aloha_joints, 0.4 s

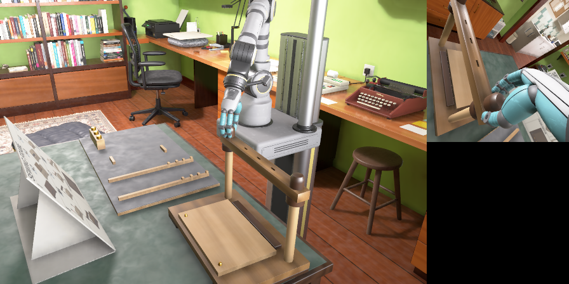R joints 2 -3 47 117 -10 30 19, 356 303 246, -1 -1 -100, 83 56 -2, 35, tips 13 16 104, 20 63 105, 6 64 105. Torso joints 593. Base. Camera 830 1055 620, -44 -79 -42, -87 49 0
[0.030, -0.055, 0.829, 2.046, -0.170, 0.525, 0.333, 0.44, 0.013, 0.016, 0.104, 0.020, 0.063, 0.105, 0.006, 0.064, 0.105, 0.593, 0.000, 0.000, 0.000]

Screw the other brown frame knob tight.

[0.024, 0.114, 0.637, 1.896, 0.576, 0.776, -1.161, 0.44, 0.013, 0.016, 0.104, 0.020, 0.063, 0.105, 0.006, 0.064, 0.105, 0.593, 0.000, 0.000, 0.000]
